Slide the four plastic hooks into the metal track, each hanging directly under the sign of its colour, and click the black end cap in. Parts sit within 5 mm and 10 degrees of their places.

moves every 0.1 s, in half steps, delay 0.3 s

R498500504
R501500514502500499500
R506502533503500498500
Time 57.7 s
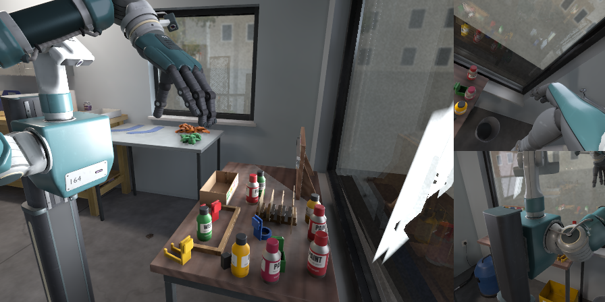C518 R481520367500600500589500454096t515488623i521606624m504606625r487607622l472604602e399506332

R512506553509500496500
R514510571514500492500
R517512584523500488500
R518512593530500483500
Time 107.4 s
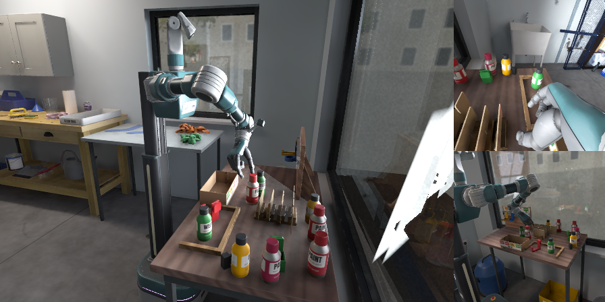C518 R519599485535588467433499426032t515514624i515579625m506543574r490540566l479539560e486512468

R404528453509498506500e387534439
R410532457506498505500e382550447
R419536463505498504500e389554459
R444540477
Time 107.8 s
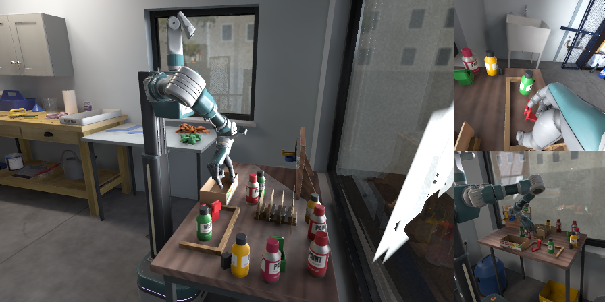C518 R500605475532591474434502425032t515514624i515579625m506543574r490540566l479539560e469514455

R467542492e456544490
R488528501e479538498
Re489516498
hold
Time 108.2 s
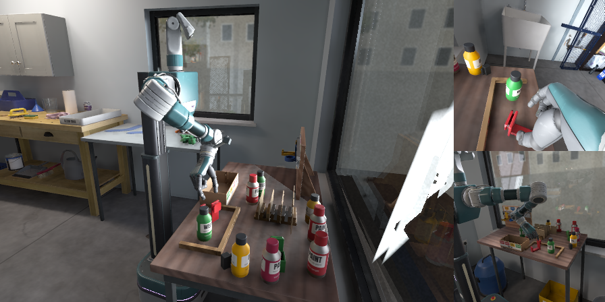C518 R485613468530593478435503424032t515514624i515579625m506543574r490540566l479539560e447525446

hold
hold
R506516501
R512534499500498500500
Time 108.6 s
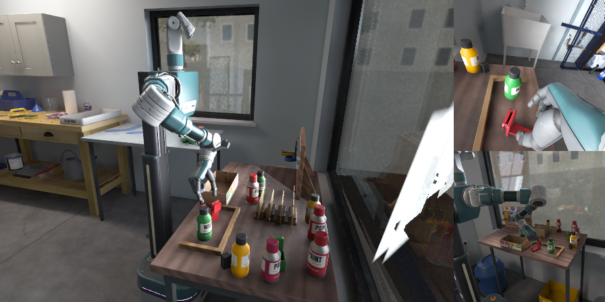C518 R485615468530593478435503424032t515514624i515579625m506543574r490540566l479539560e446527446

R516548495498496501500
R518550494498496501500
R515546494e509532506
R513540493e498534504
R510532493
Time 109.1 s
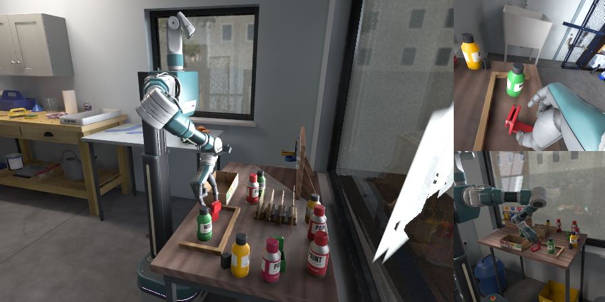C518 R487622467530593477436502423032t515514624i515579625m506543574r490540566l479539560e451531447

R506524495
R504512499
hold
hold
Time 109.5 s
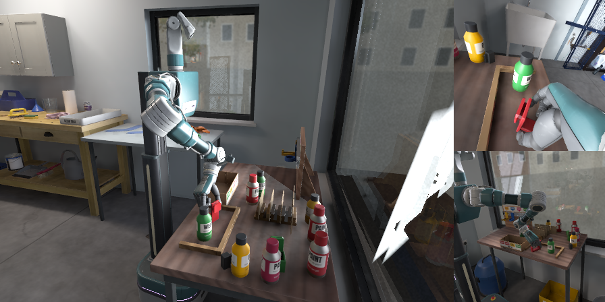C518 R490630465530593478436502423032t515514624i515579625m506543574r490540566l479539560e451536448

hold
R498498501502498499500t500506500i500494500
R500500503t500511500i500489500
R500500503t500505499i500496499
Rt500501500i500499500
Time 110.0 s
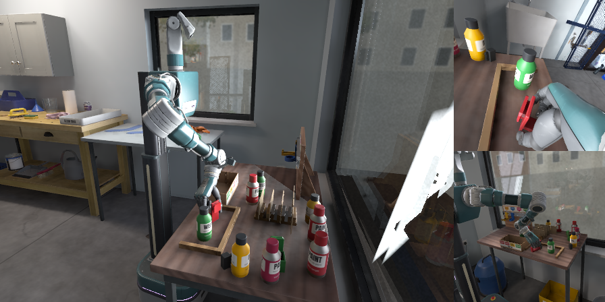C518 R490631465530593478436502423032t515514624i515579625m506543574r490540566l479539560e451537448

Rt501505499i501493499r500500499l500500499
Rt501513498i501485498m500500497r500500497l501500497
Rt501519496i502480495
R498496501m500500497r500500497l501501497
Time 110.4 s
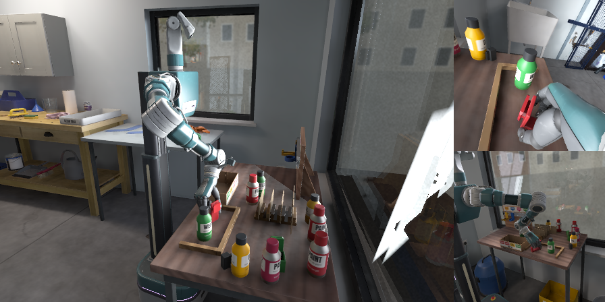C518 R491631465531593479437503422024t515520624i515573625m506543574r490540566l478539560e451536448

R500478503t502520495i503481495m500500497r500500497l501500497
R501458502i503482495m500500497l500500498
R511436505500498500500m500500497r500500497l500500498
R523426508500496500500
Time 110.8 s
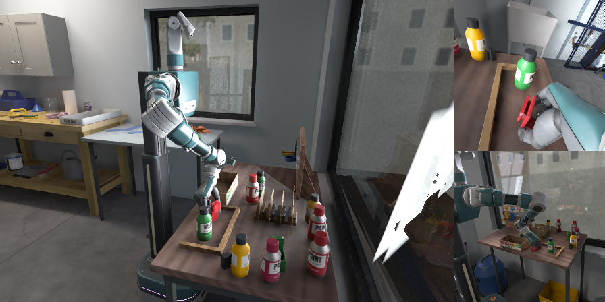C518 R490630465531593479437503422021t515521624i515570625m507544570r490540562l479540556e451536448

R549426514500494500500m500500497r500501497l500501498
R573432516500490503500
R590440519500486503500
R593446519500484503500m500501498r500501498l500501498
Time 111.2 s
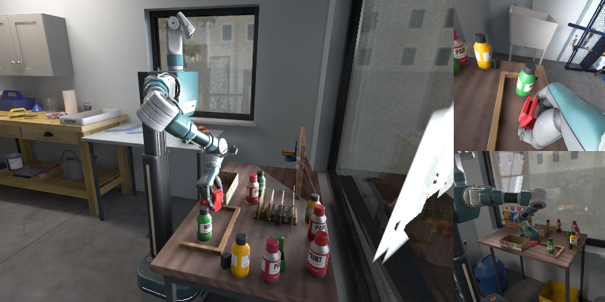C518 R494618466531593480439503421021t515522624i516570625m507544567r490540559l479540554e448531447

R594452521500484503500e556472519
R596454520501484504500e558468522
R598456523502482503500m500501499r499502499
R596458527501480502500
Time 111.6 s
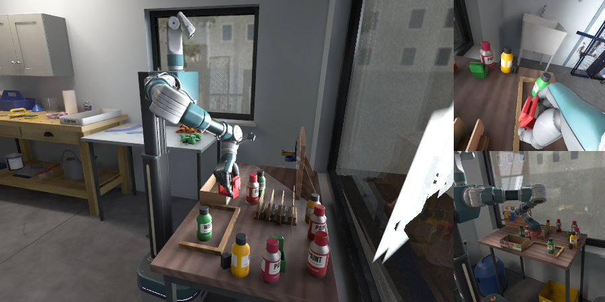C518 R512607469531593482446502416021t515522624i516570625m507544564r490541557l478541552e457526449

R595464532500480503500
R594472538500482503500
R595484550500482503500
R588498560500482503500
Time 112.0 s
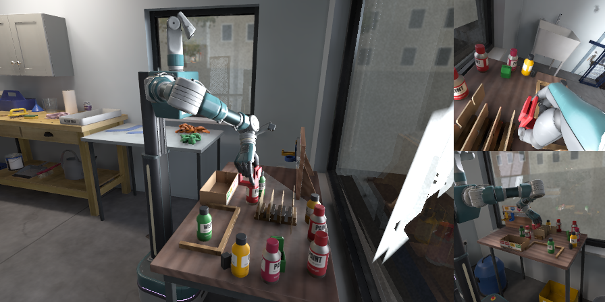C518 R534597475530595488459501409021t515522624i516570625m507545563r490543556l478541551e472520457

R579512569500484503500
R572522572500488503500
R564526565500490500500
R557526555500492500500
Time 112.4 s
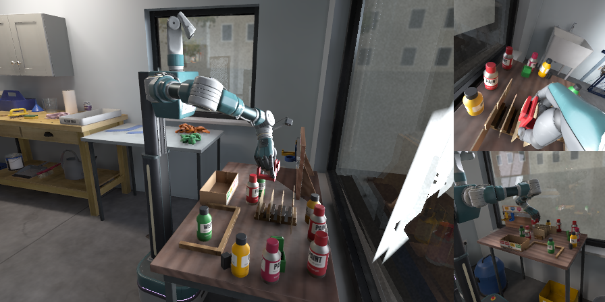C518 R550596484529595491469500405021t515522624i516570625m507545563r490543556l478541551e483520464

R544522537
R533520525500498500500
R519510513
hold
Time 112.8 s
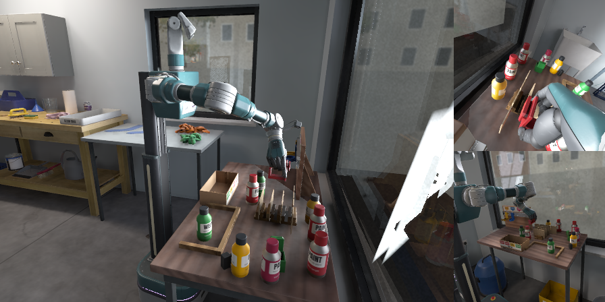C518 R564602497528596493475500403021t515522624i516570625m507545563r490543556l478541551e496525479

hold
hold
hold
R507500507
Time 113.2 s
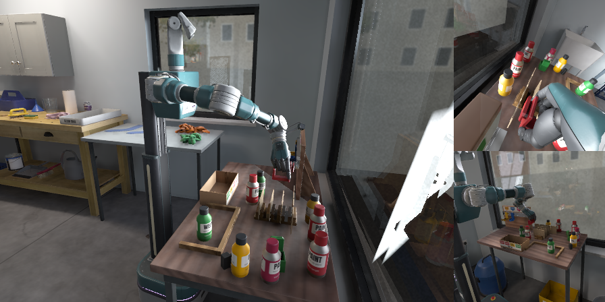C518 R567604499528596493476500403021t515522624i516570625m507545563r490543556l478541551e498526482

R517500513500502500500
R523500518
R523498518499502498500
R518498514499502498500
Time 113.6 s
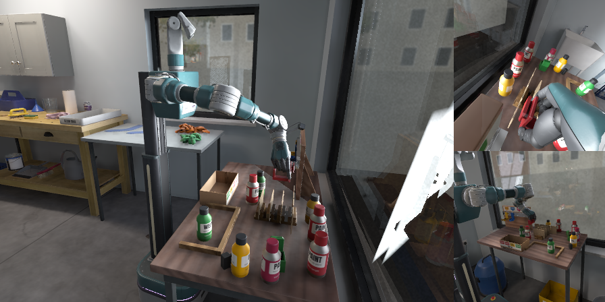C518 R568604499528596493476500403021t515522624i516570625m507545563r490543556l478541551e498527482

R511500512
R504500509500502500500
R503500510
R502498513
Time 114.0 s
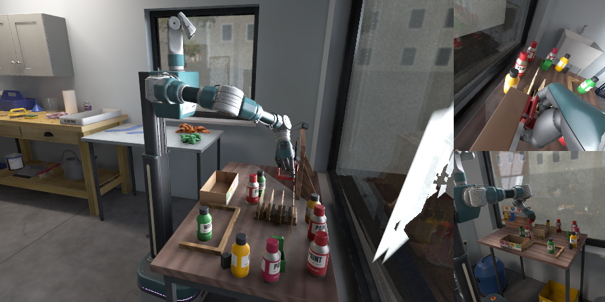C518 R572604502529595492474500403021t515522624i516570625m507545563r490543556l478541551e501528487

R502498516
R501498514
R502498513
R503498515t503519496
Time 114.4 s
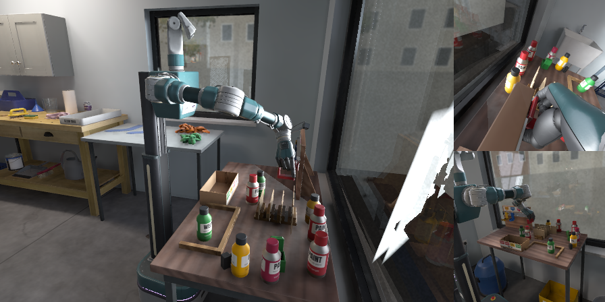C518 R573604504529596492473500404021t515522624i516570625m507545563r490543556l478541551e502528489

R502498516
R501498512
R499498506
hold
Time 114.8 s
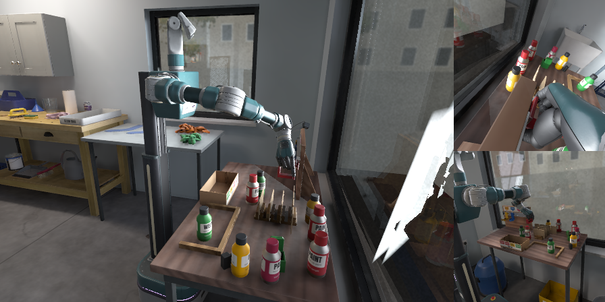C518 R574604506529596492473500404022t515521624i516570625m507545563r490543556l478541551e503529491

hold
R502498513
R504498526
R509498540
R512498548
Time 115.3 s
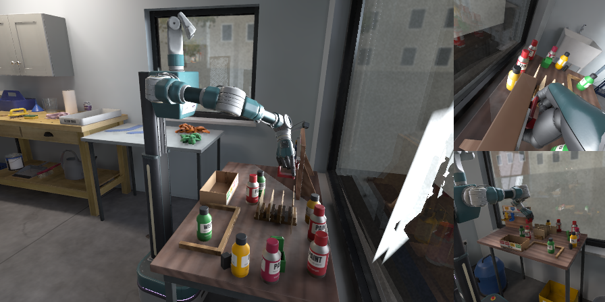C518 R574604507529595492473500404022t516521624i516570625m507545563r490543556l478541551e504529492

R515498558
R516498567
R520496575e518524566
R519498578e516538570
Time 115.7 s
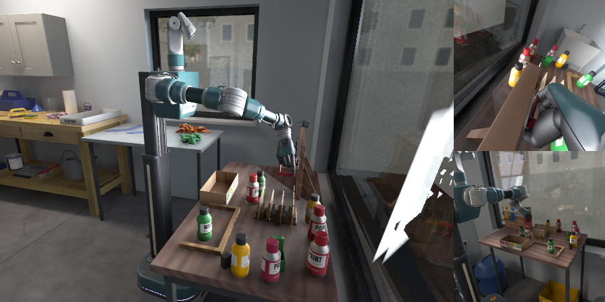C518 R576604515529596492473500404022t516521624i516570625m507545563r490543556l478541551e507530499

R518498573e509544567
R516498567e508540569
R514498557e503528562
R510498547
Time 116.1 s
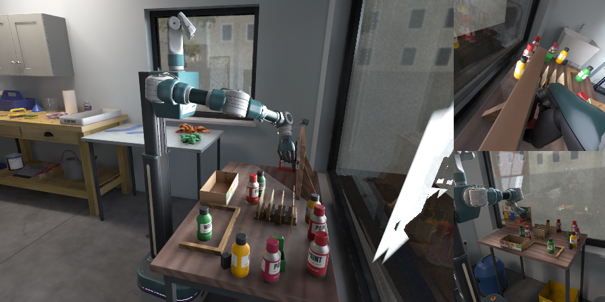C518 R580604530528596492473500404022t516522624i516571625m507545563r490543556l478541551e509536512

R507498537
R506498528
R502498516
hold
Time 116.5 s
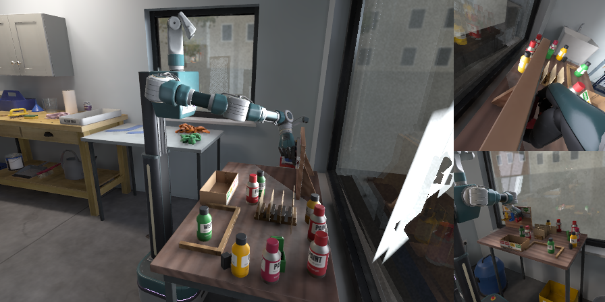C518 R582604540528596492473500404021t515522624i516571625m507545563r490543556l478541551e510540521

hold
hold
hold
R499498498
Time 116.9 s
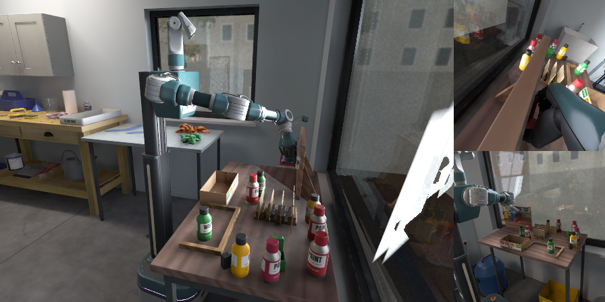C518 R583604544529596492473500404022t516522624i516571625m507545563r490543556l478541551e510540526

hold
hold
R497498500
hold
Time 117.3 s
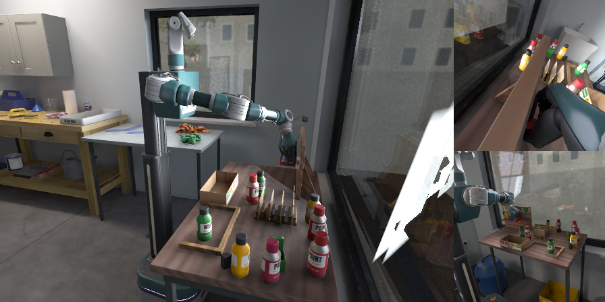C518 R583604543529595492473500404022t515521624i516570625m507545563r490543556l478541551e510540526

hold
R497500500t501510498i501490498
Rt500501500i500500501
R497498500t500499500i500501500
Rt500498500i500501500
Rt500498500i500501499
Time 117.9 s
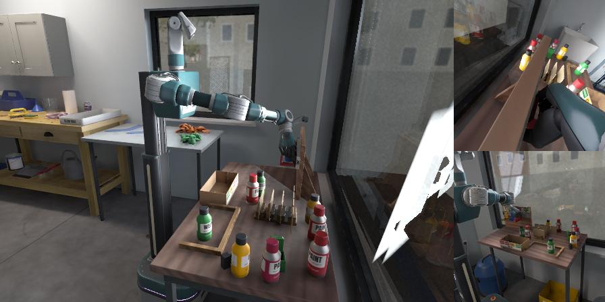C518 R583604543529595492473500404022t515521624i516571625m507545563r490543556l478541551e510540526

Rt500497500i500502500
Rt500493500i500508500m500499504r500498504l500500502
Rm500500506r500499504l500499503
Rt500496500m500500506r500498507l501498506
